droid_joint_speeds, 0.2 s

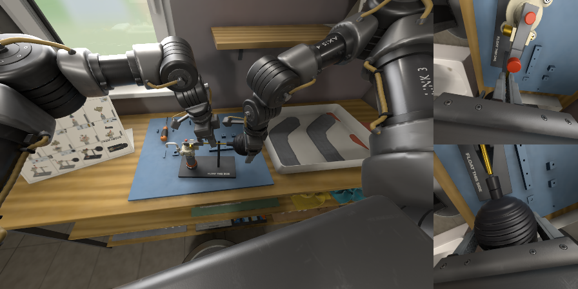R joints 119 31 -116 136 -70 1 -62, 426 -227 973, 17 -5 -98, 94 -29 17, 96. L joints 105 -4 -94 88 -70 18 80, 461 -105 1003, -7 -25 -97, 96 -29 0, 4. Torso joints 708. Base. Head -16 50. Camera 125 -21 1401, 62 -18 -76, -28 -96 0

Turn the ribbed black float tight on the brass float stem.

[0.11, 0.04, 0.05, -0.08, -0.03, 0.17, -0.10, 0.13, 0.00, 0.01, 0.01, 0.03, 0.00, -0.01, 0.02, 1.00, 0.000, 0.000, 0.000, 0.00, 0.00, 0.00]
